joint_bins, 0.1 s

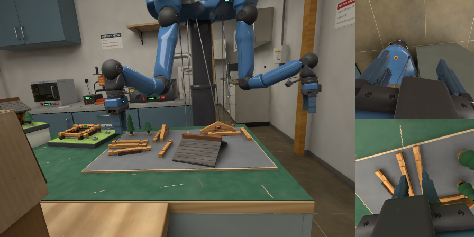R joints 34 17 95 -1 -112 71, 448 -470 76, -1 -1 -100, -96 27 0, 29. L joints 35 -5 118 0 -108 27, 352 405 57, 7 5 -100, 88 -47 4, 94. Torso joints 789. Base. Camera 1175 -317 271, -97 9 -23, 11 99 -7

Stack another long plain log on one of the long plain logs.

122 130 123 128 130 133 78 128 128 128 128 128 128 255 128 128 128 128
